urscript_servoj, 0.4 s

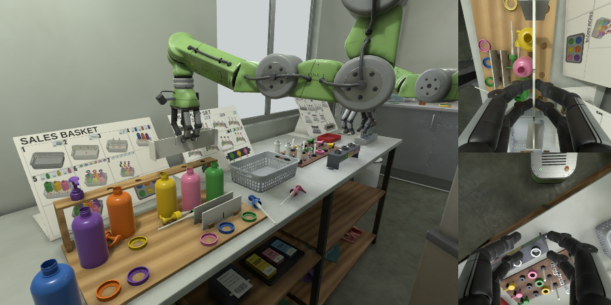R joints -1 -9 81 36 129 136 39, 528 -192 1039, 0 0 -100, 0 100 0, 41, tips 18 -29 147, 18 28 147, -18 28 147, -18 -28 147. L joints 44 -2 84 27 126 140 -68, 418 522 1079, 0 0 -100, 87 50 0, 0, tips 19 5 145, 18 -7 146, -18 -7 146, -18 6 146. Torso joints 835. Base. Camera -348 569 1276, 92 -22 -31, -23 -97 0
servoj([-0.0111, -0.1641, 1.4130, 0.6198, 2.2439, 2.3811, 0.6848]) # right
rq_move(173) # right
set_thumb([0.018, -0.029, 0.147]) # right
set_index([0.018, 0.028, 0.147]) # right
set_middle([-0.018, 0.028, 0.147]) # right
set_ring([-0.018, -0.028, 0.147]) # right
servoj([0.7666, -0.0346, 1.4665, 0.4753, 2.1939, 2.4507, -1.1885]) # left
rq_move(255) # left
set_thumb([0.019, 0.005, 0.145]) # left
set_index([0.018, -0.007, 0.146]) # left
set_middle([-0.018, -0.007, 0.146]) # left
set_ring([-0.018, 0.006, 0.146]) # left
set_torso([0.835])
set_base([0.000, 0.000, 0.0000])

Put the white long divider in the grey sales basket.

servoj([-0.0107, -0.1658, 1.4144, 0.6207, 2.2439, 2.3821, 0.6841]) # right
rq_move(171) # right
servoj([0.5577, -0.0201, 1.4207, 0.5264, 2.1744, 2.4850, -1.0032]) # left
set_thumb([0.019, -0.021, 0.128]) # left
set_index([0.018, 0.031, 0.118]) # left
set_middle([-0.018, 0.032, 0.118]) # left
set_ring([-0.018, -0.033, 0.117]) # left
set_base([0.000, 0.000, -0.0002])
